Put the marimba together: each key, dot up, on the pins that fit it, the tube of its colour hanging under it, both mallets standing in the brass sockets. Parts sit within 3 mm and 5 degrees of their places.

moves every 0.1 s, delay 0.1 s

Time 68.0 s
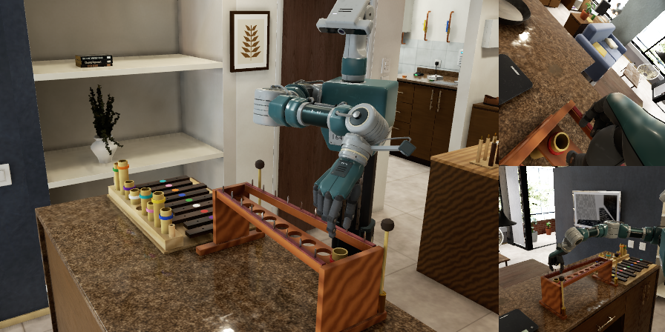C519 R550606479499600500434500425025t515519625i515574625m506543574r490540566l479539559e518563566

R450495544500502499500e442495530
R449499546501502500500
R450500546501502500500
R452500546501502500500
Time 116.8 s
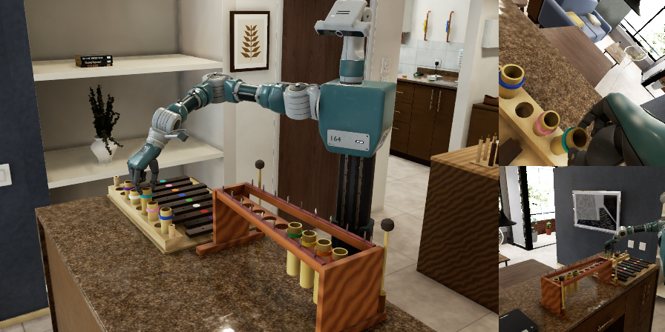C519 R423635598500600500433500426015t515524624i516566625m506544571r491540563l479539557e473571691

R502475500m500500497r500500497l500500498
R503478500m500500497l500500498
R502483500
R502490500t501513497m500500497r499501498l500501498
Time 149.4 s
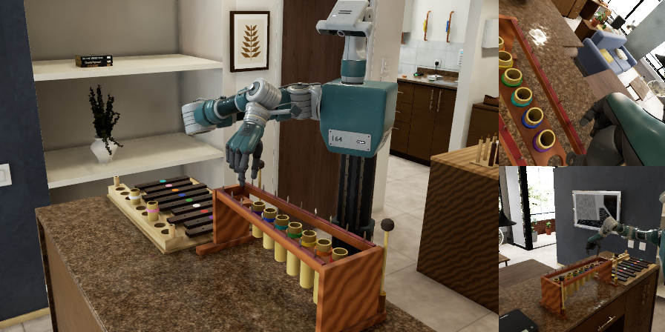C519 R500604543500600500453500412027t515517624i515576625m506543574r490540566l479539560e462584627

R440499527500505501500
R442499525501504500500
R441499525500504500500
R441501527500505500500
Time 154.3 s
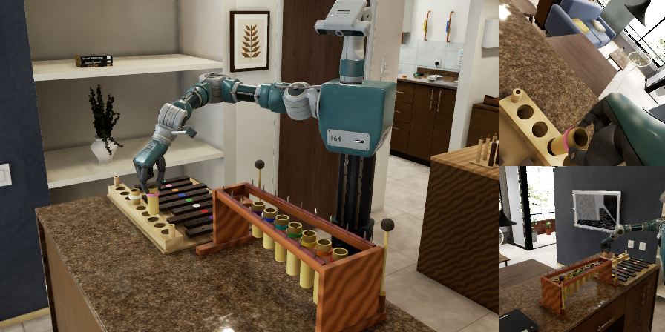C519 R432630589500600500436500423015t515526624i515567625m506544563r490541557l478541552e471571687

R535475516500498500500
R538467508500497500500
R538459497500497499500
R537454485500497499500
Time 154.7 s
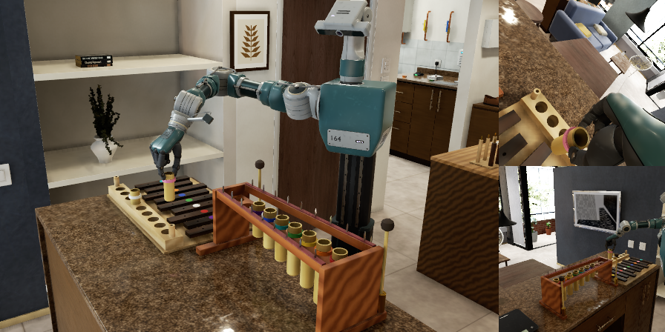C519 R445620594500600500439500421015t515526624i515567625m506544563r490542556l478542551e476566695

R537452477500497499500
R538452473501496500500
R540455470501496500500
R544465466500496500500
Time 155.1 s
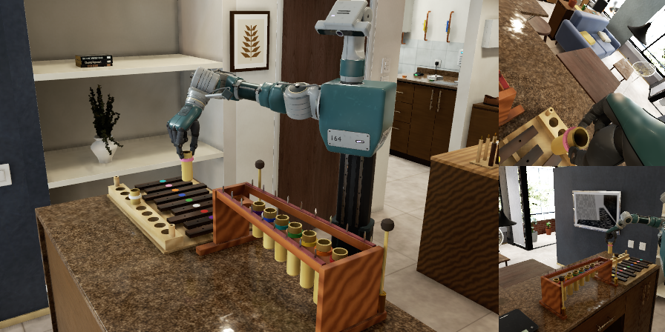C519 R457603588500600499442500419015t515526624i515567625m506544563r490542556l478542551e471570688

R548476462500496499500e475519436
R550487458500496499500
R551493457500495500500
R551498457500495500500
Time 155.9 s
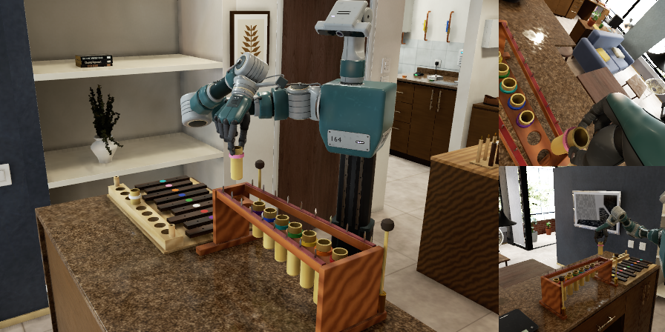C519 R497591555500600500453500412015t515526624i515567625m506544563r490542556l478542551e461581633

R513527491
R505526498
R502521500499500500500e499508510
R502512500
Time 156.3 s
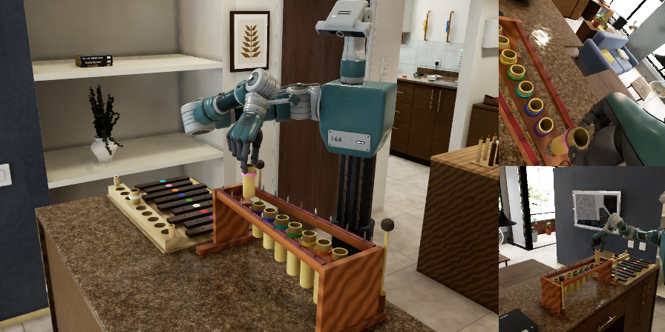C519 R503600549500600500454500411015t515526624i515567625m506544563r490542556l478542551e463586627

R503504500
R503500500
hold
hold
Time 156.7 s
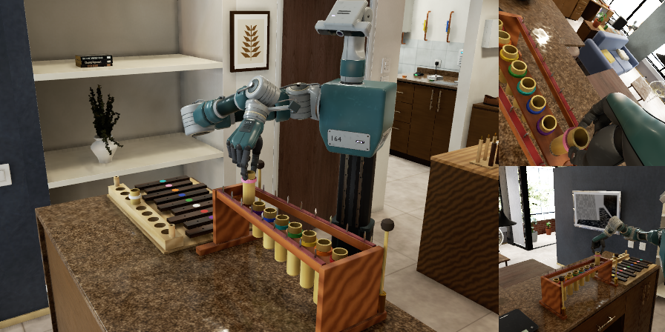C519 R503604549500600500454500411015t515526624i515567625m506544563r490542556l478542551e462587628

R501501501
R500503501500500501500
R501504500
R502503500
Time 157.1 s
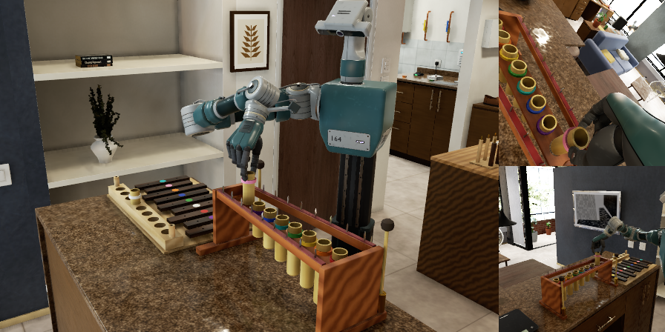C519 R503605549500600499454500411015t515526624i515567625m506544563r490542556l478542551e462587629

R502503500
R502504501
R501505501
R501505501
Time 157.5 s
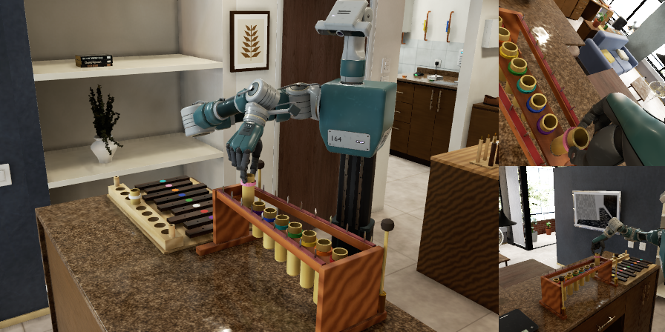C519 R503607549500600500455500411015t515526624i515567625m506544563r490542556l478542551e462588629

hold
hold
hold
R503508500
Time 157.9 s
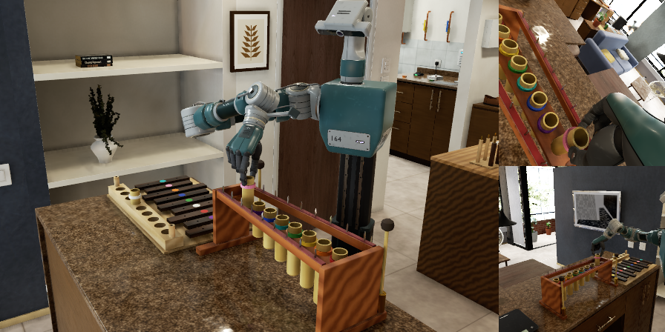C519 R503608549500600500454500411015t515526624i515567625m506544563r490542556l478542551e462589630

R503518500
R502526501
R501527501
R502523501
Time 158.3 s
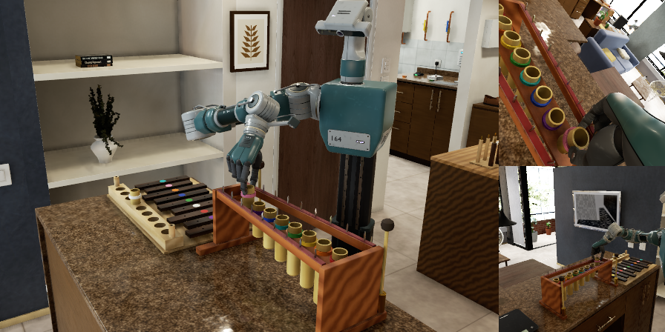C519 R503616549500600500454500411015t515526624i515567625m506544563r490542556l478542551e463591632

R502516500t501509498i501491498r500501500
R502508500t500503499i500497499
Rt500499500i500501500r500499500
Rt500499500i500501500r500499500
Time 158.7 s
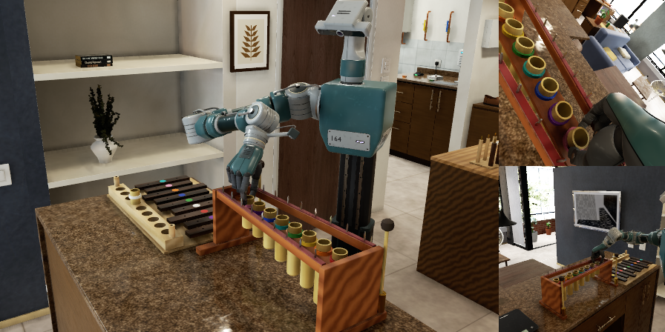C519 R503622549500600500454500411016t515525624i515568625m506544563r490543556l478542551e463595634

Rt500498500i500502500
Rt500498500i500502500
Rt500497500i500503500
Ri500503500m500499503r500499502l500499502
Rm500500506r500499504
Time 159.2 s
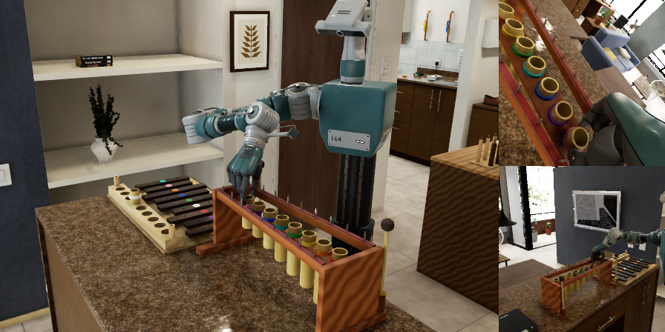C519 R503622549500600500454500411020t515522624i515571625m506544563r490542556l478542551e463595634

Rm500500507l501498506
Rm500500506r500499506l500499503
Rm500500505
Rm500500502r499500504l501499503
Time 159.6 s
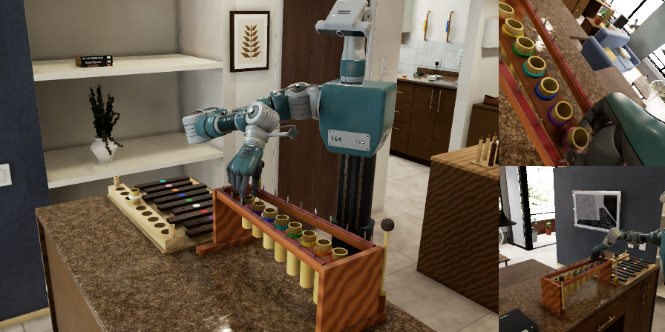C519 R503622549500600500454499411023t515521624i515573625m506544570r491540561l478540556e463595634

Rm500500502
Rm500500502r500500502
R502498501l500500502
R502488501l500500501
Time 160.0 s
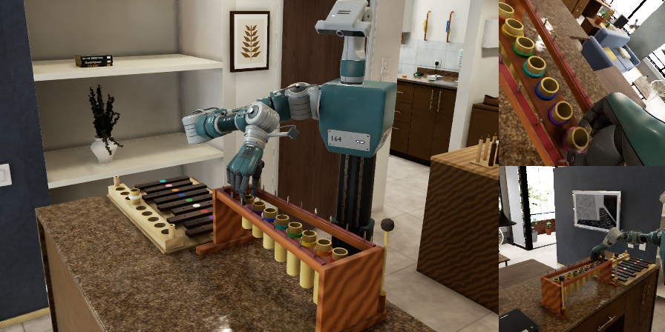C519 R503622549500600500454499411023t515521624i515573625m506544573r490540565l479539558e463595634

R502476501
R501464501
R496460503t500497500i500503500e497480497
R479468511501502499500e494481518
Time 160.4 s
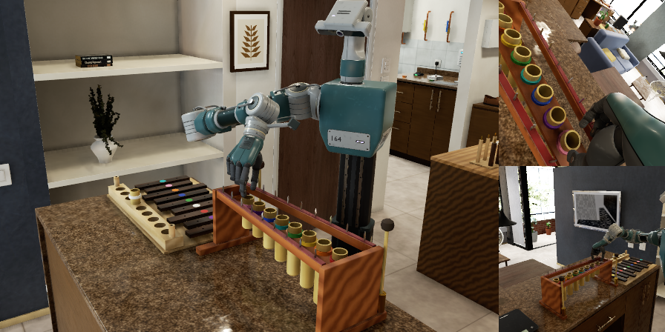C519 R503613549500600499454499411023t515521624i515573625m507544574r490540566l479539559e463591631

R459481520501504500500t500497500e493485541
R447492527500506500500
R444497528500506500500
R444499527500506500500
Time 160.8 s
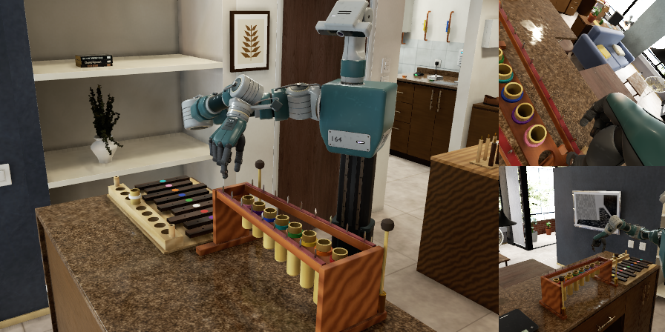C519 R488604556500600500450500413027t515518624i515576625m506544574r490540566l479539559e460585644

R445500527500506500500
R446503529500506501500
R447505532500506501500
R450508536500506501500
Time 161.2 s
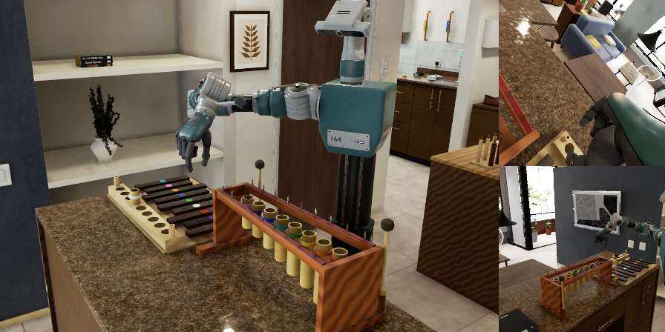C519 R465605567500600500443501418027t515517624i515576625m506544574r490540566l479539559e462580665

R453512539500505500500
R456516542500505500500
R458518543500506500500
R460519544500506501500
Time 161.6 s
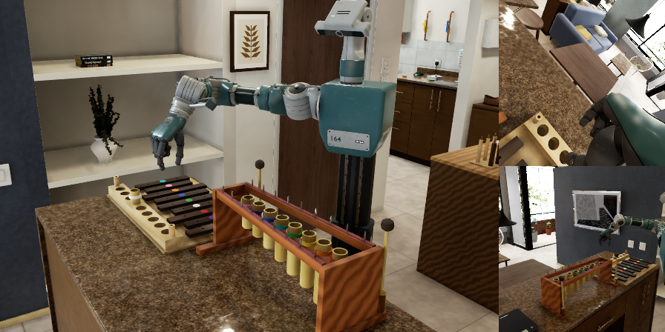C519 R444610583501600501437501422027t515517624i515576625m506544574r490540566l479539559e469573684

R460520544500505501500
R460520544500505500500e515487520
R460520544500505500500e513492517
R461520543499505501500
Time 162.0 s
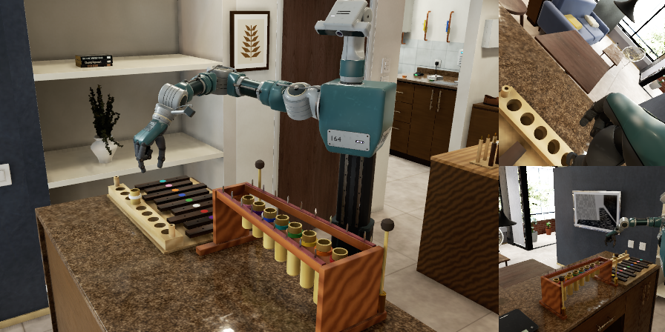C519 R427618601501600501431501427027t515517624i515576625m506544574r490540566l479539559e476565695

R464522541500505501500
R473528531500504500500
R483532520500503500500
R493530509
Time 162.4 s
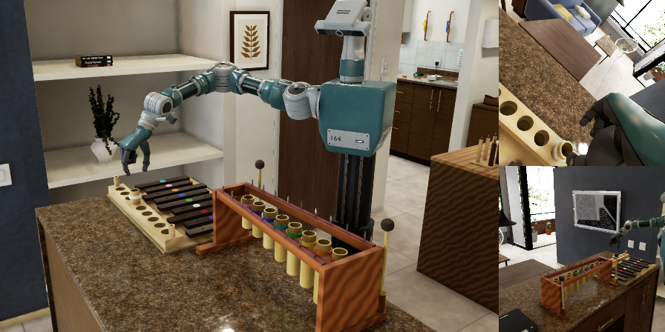C519 R413626616500600500427500432027t515517624i515576625m506544574r490540566l479539559e479563698

R499523503
R502513499
hold
R502499500
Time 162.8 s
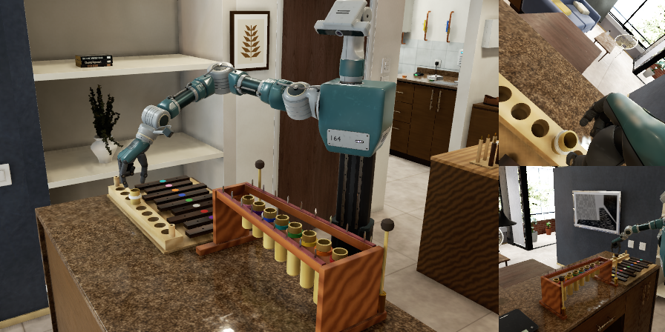C519 R409638619501600500426501433027t515517624i515576625m506544574r490540566l479539559e478563697

hold
R502500500
R502507500
R503514500501500501500
R502517500
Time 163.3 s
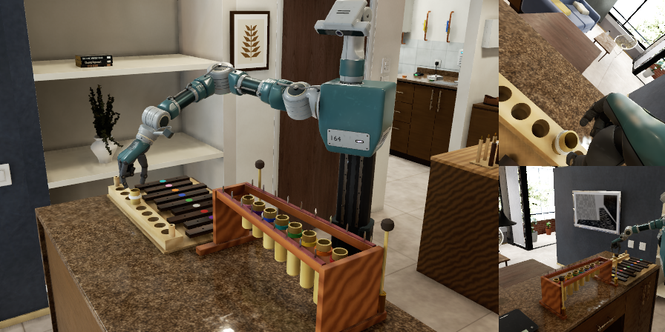C519 R409639619501600500426500433027t515517624i515576625m506544574r490540566l479539559e477564696

R502515499
R502509500
hold
hold
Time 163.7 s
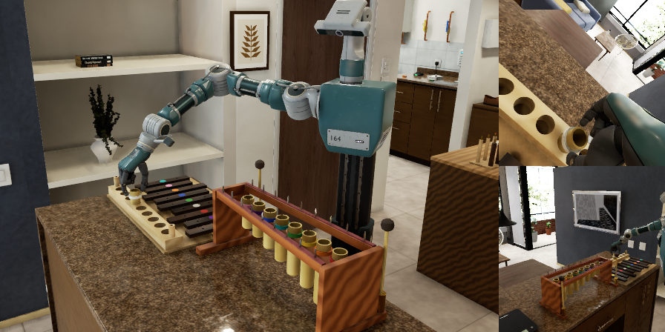C519 R410645619500600501426501433027t515517624i515576625m506544574r490540566l479539559e476565695

Rt500503500i500497500
Rt500505500i500495500
Rt500505500i500495500
Rt500504500i500495500
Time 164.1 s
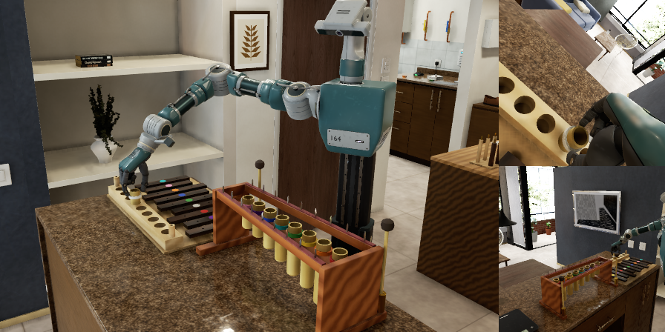C519 R410646619500600501426500433024t515520624i515574625m506544574r490540566l479539559e476565695

Rt500504500i500495500
Ri500495500
Rt500504500i500495500
Rt500502499i500497499
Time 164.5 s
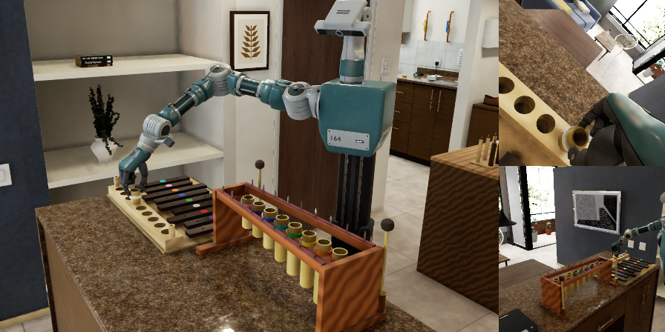C519 R410646619500600501426500433017t515524624i515568626m507544574r490540566l479539559e476565695

Rt501507499i501493498m500500498r500501498l500500499
Rt501511497i502488496m500500497r500500497l500500497
R502498500t501513497i502488497m500500497l501500497
R502491500i502488497m500500497r500500497
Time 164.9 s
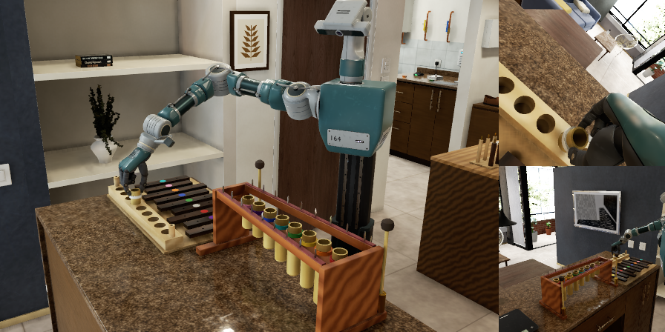C519 R410646619500600501426500433015t515525624i515566625m507544572r490540564l479539558e476565695

R502483500m500500497r500500497l501501497
R502477500m500500497
R502475499m500500497r500500497l500500498
R502478500m500500497r500500497l500500498
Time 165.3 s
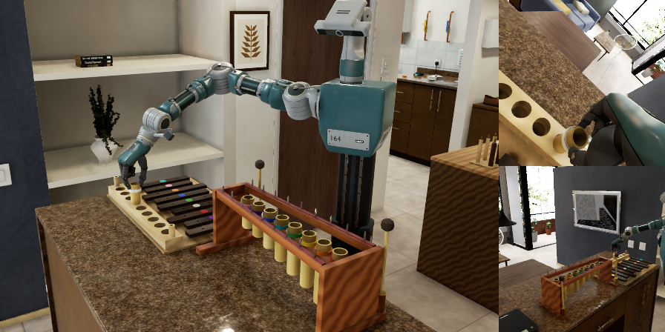C519 R410639619500600501426500433015t515525624i516567625m507544568r491540561l479540554e477563696

R502483500
R502490500i501488497m500500497r499501498l500501498
hold
hold
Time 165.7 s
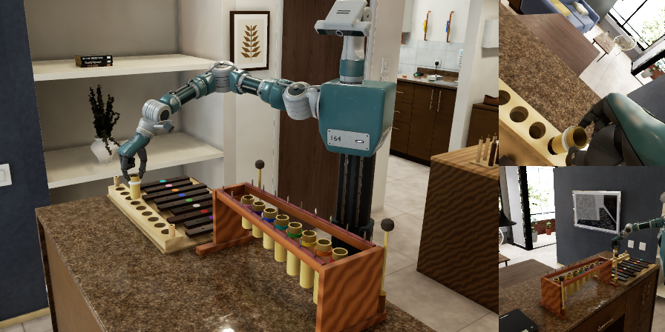C519 R410633619500600501426500433015t515525624i515567625m507544565r490540558l479540552e479562698

Rm500501498r500501499l500501499
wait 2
R511493505500499500500r500501499
R521485511500498499500
R531477516500497499500e522486521
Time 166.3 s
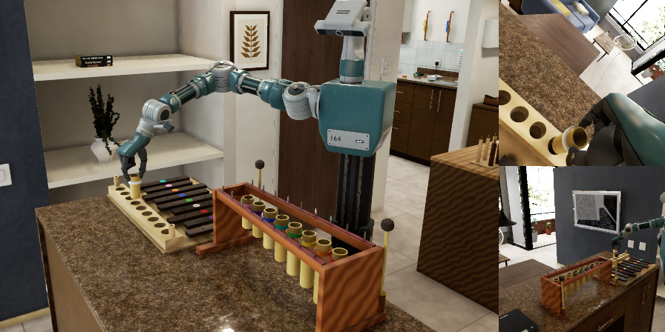C519 R411632620500600501426501433015t515525624i515567625m507545563r490542557l478541551e479561698

R538473514500496500500e525486522
R542470498500495500500e520488516
R544468479500495499500e510494508
R544469463501494499500
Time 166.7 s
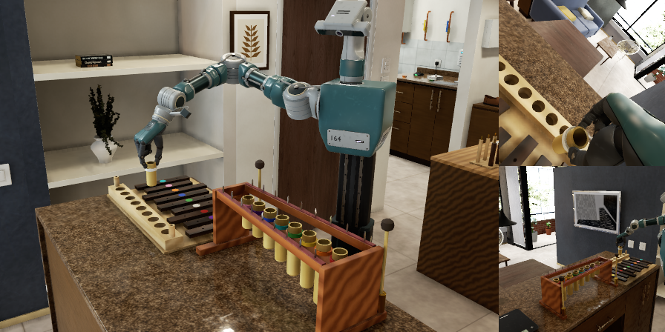C519 R425622624500600501430500429015t515525624i515567625m507545563r490542556l478541551e489555707

R542470455500494499500
R542471453500494499500
R542470454500495499500
R543469455500495500500
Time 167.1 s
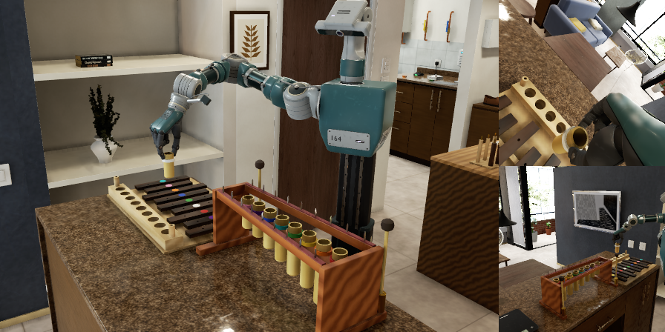C519 R442609608501600501436501423015t515525624i515567625m507545563r490542556l478541551e486556704

R543470454500494500500
R544472454500494500500
R546476454500494499500
R549483456500494500500e466545429
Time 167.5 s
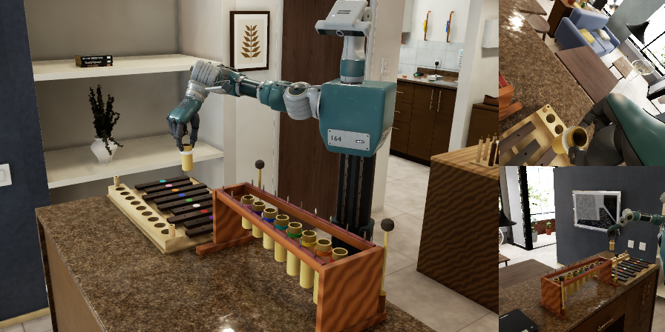C519 R457599592500600501441501419015t515525624i515567625m507545563r490542556l478541551e472567690

R553489456500494500500e474538423
R556494458500494500500
R556498460501494500500
R549507466500494500500
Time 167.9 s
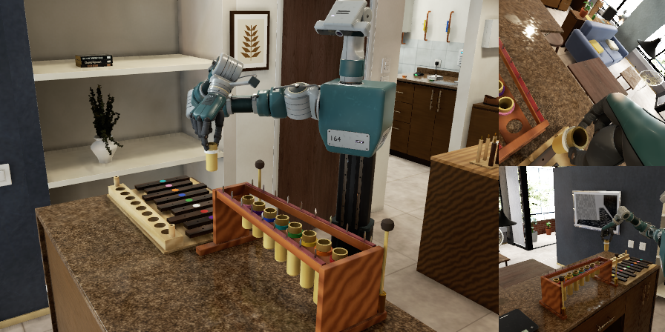C519 R479592571500600501449501414015t515525624i515567625m507545563r490542556l478541551e461583658

R540515473500495500500
R524524486500497500500
R511527495
R503526500
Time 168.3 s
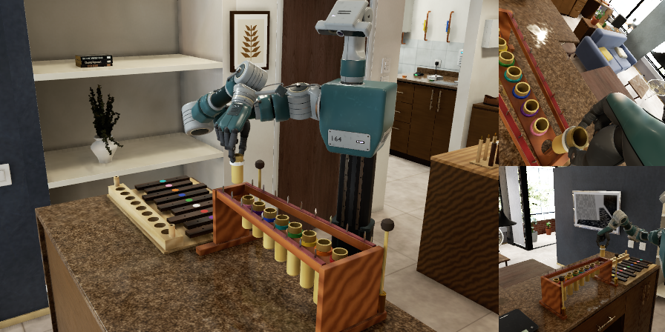C519 R496597560500600501454501411015t515525624i515567625m507545563r490542556l478541551e461589638

R502522501
R502513500
hold
hold
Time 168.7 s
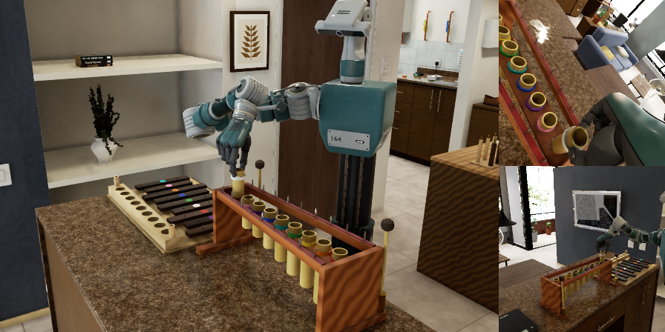C519 R496606560500600501454501411015t515525624i515567625m507545563r490542556l478541551e462592642

hold
R501502500
R501505500
R501506500
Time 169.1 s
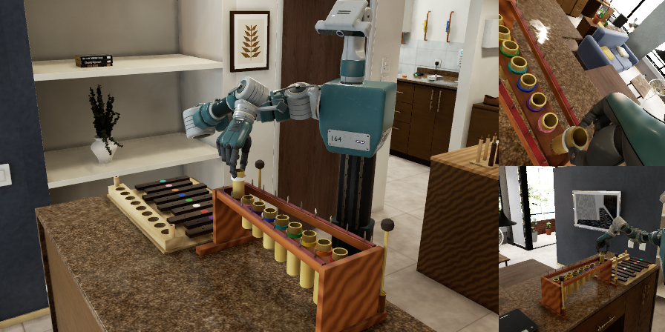C519 R496607560500600501455501411015t515525624i515567625m507545563r490542556l478541551e462593642

R502505501
R502505501
R502505501
hold
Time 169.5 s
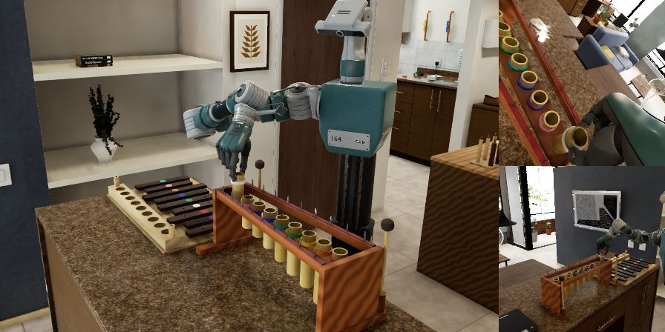C519 R496609560500600501455501411015t515525624i515567625m507545563r490542556l478541551e462593643

hold
hold
R502507500
R501515500
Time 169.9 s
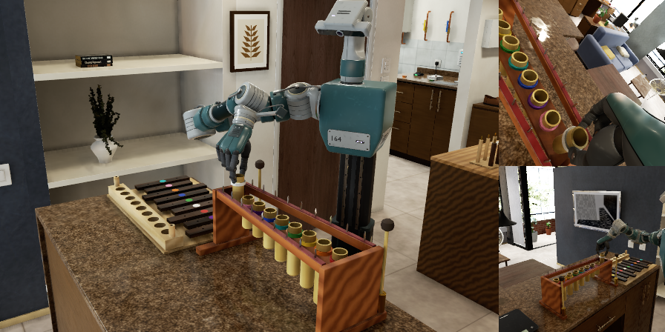C519 R496610560500600501455501411015t515525624i515567625m507545563r490542556l478541551e462594643

R501521501
R502522501
R502519501
R502514500t500509498i501491498r500501500
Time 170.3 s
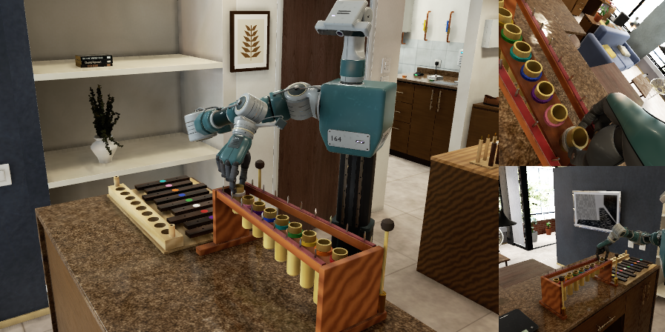C519 R496619560500600501455501411015t515525624i515567625m507545563r490542556l478541551e463596646

Rt500503499i500497499
R502502500t500499500i500501500r500499500
Rt500499500i500501500r500499500
Rt500498500i500502500
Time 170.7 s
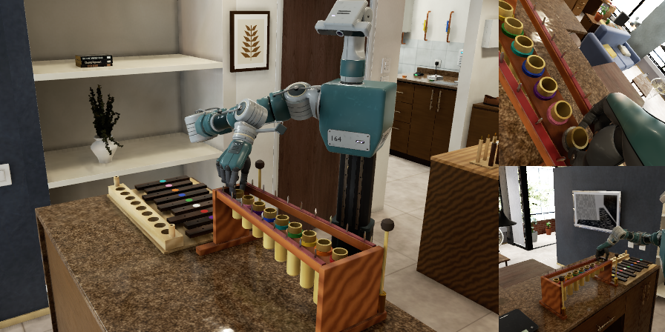C519 R496622560500600501455501411018t515524624i515568625m507545563r490542556l478541551e463598648

Rt500498500i500502500
Rt500497500i500503500
Rt500498500i500503500m500499503r500499502l500499501
Rm500499507r500498503l501497503
Rm500498507r500499506l500498505
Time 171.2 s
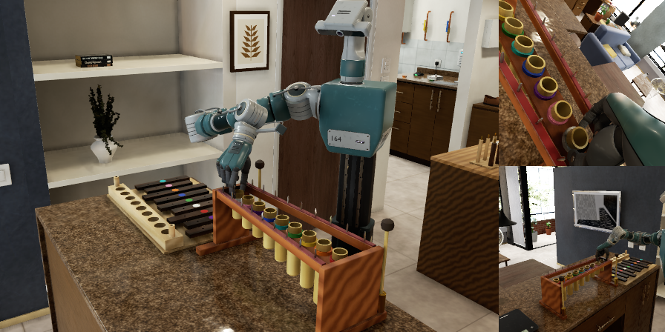C519 R496622560500600501455501411022t515521624i515572625m507545563r490541557l478541551e463598648

Ri500501500m500499507
Rm500500505r500500503l500500502
Rr500500502l501500502
Rr500500502
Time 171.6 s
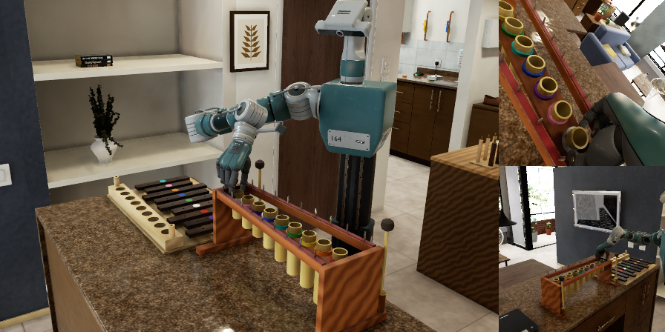C519 R496622560500600501455501411022t515521624i515573625m507543572r490540562l478539556e463598648

hold
R501498501m499500501r500500502l500500502
R502488501r500500502
R502476501
R502464500l500500501e496485491
